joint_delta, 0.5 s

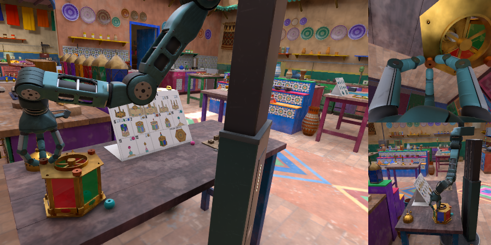R joints -56 28 73 -40 -94 -102, 394 345 150, 0 0 -100, -89 45 0, 26, tips 0 -20 151, 19 11 152, -19 11 151. Torso joints 799. Base. Camera -250 672 466, 45 -85 -29, -87 -48 6

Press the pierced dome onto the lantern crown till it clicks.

R503503550498466458504t500497501i501501501m498501501 B500500500
